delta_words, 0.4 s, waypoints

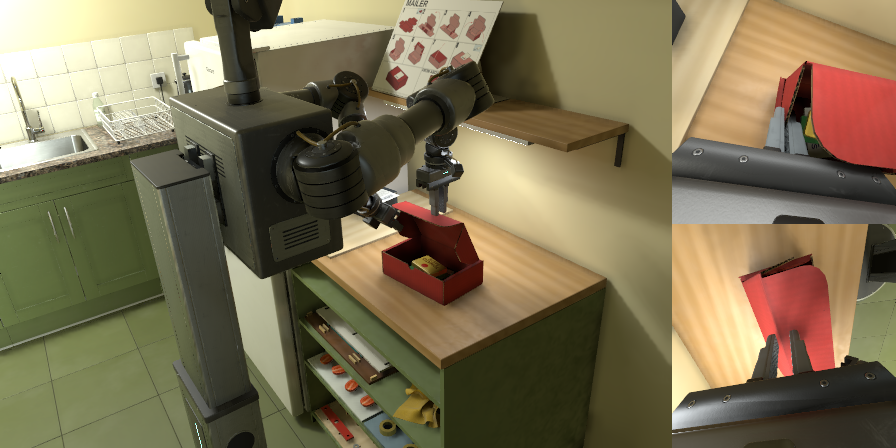R 213 624 1338, 0 100 0, -81 0 -59, 17. L 112 709 1428, 55 72 41, 59 1 -81, 2. Base. Camera 843, -4 43 90, 100 8 0

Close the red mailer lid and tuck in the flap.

R left 1 down 7 away 1 tipaway 0 close 1 L left 26 up 23 near 4 tipnear 1 cw 3 tipleft 2 open 37
